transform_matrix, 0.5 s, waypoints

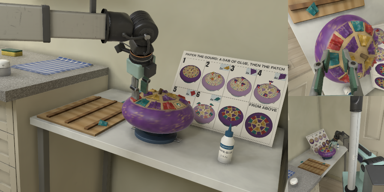R 696 343 968, 4 46 -89, 66 66 37, 28. Base. Camera 683 -514 1215, 3 96 -29, 100 -1 8
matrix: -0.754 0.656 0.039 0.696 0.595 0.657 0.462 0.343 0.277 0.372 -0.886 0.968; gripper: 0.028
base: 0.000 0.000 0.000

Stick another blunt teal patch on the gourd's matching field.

matrix: -0.244 0.970 0.016 0.667 0.922 0.227 0.313 0.504 0.299 0.091 -0.950 0.968; gripper: 0.024
